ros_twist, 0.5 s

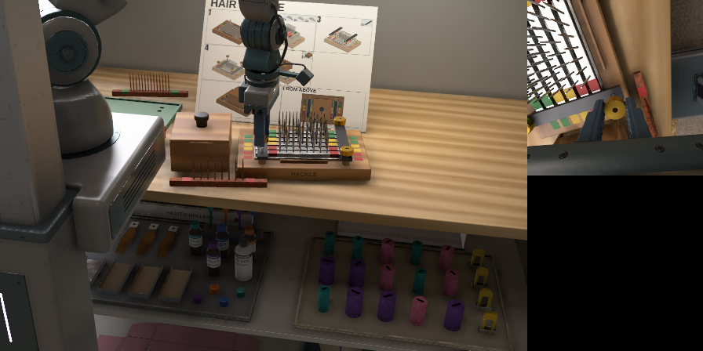R 363 -272 92, 0 0 -100, -100 8 0, 26. Base. Camera -883 -466 716, 86 13 -49, 16 -99 2

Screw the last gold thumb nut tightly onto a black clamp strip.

twist: {linear: {x: 0.001, y: -0.001, z: -0.040}, angular: {x: 0.00, y: 0.00, z: 0.00}}
gripper: {position: 0.000}
cmd_vel: {linear: {x: 0.000, y: 0.000}, angular: {z: 0.000}}
